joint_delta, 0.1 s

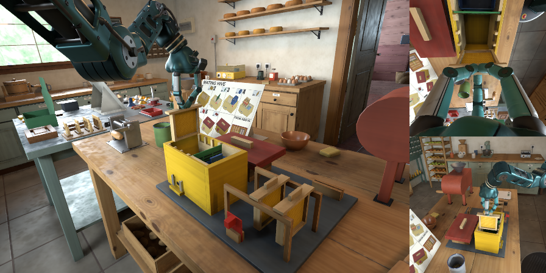R joints -66 46 70 -35 -98 -117, 354 479 277, -3 5 -100, -99 11 4, 5, tips 0 -7 152, 7 4 151, -14 8 152. Torso joints 810. Base. Camera 247 -202 429, 22 91 -36, 97 -25 -6

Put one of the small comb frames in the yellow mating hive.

R500503478493506519495t499506497i494498497m511490494 B500500500
